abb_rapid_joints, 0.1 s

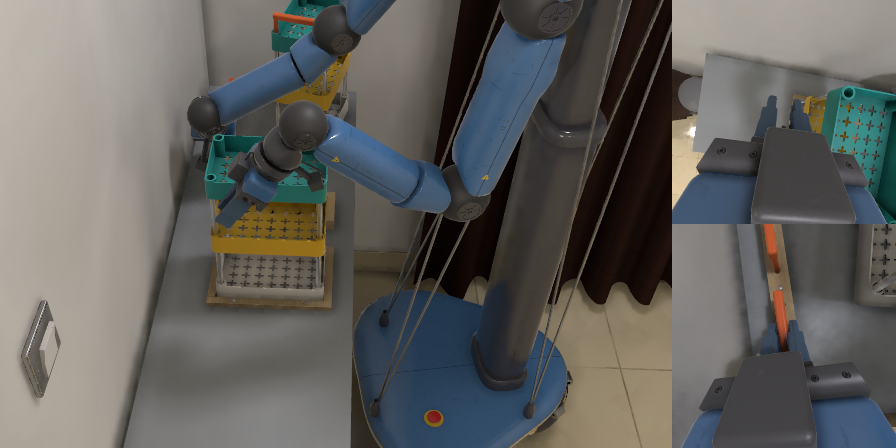R joints -4 31 33 -39 -79 116, 545 -321 53, -11 -63 -77, -99 17 0, 16. L joints 2 5 124 7 -95 -9, 539 208 314, 55 -9 -83, -17 -99 0, 22. Torso joints 781. Base. Camera 532 1216 1264, -12 -71 -70, -99 14 3
T_ROB_R: MoveAbsJ [-4.2,31.2,33.3,-39.2,-79.0,116.5], vmax, fine, tool0;
T_ROB_R: g_MoveTo 16.3;
T_ROB_L: MoveAbsJ [2.2,4.6,124.5,6.5,-95.4,-9.3], vmax, fine, tool0;
T_ROB_L: g_MoveTo 22.1;
Set_torso [781.5];
Set_base [0.0,0.0,0.0];

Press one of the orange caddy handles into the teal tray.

T_ROB_R: MoveAbsJ [-4.2,31.1,33.8,-39.2,-79.2,116.3], vmax, fine, tool0;
T_ROB_R: g_MoveTo 0.5;
Set_base [0.1,0.1,0.0];
